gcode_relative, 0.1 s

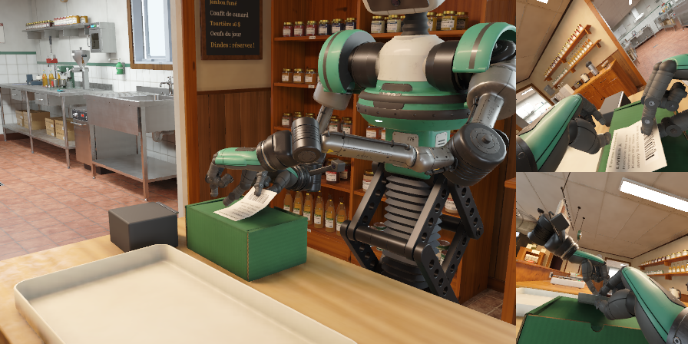R 516 -21 124, 83 36 -43, 53 -26 81, 0, tips 16 43 124, 18 52 125, 7 45 63, -10 43 56, -22 41 51. L 606 -31 135, 17 -42 -89, -34 82 -46, 6, tips 15 -31 125, 15 -62 125, 6 -43 75, -9 -40 66, -21 -39 60. Base. Camera 1178 751 403, -63 -74 -22, -76 65 0

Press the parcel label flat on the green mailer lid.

T2 G91 G1 X-3.8 Y2.6 Z-5.3 A-0.2 B-0.2 C0.5 S6.3
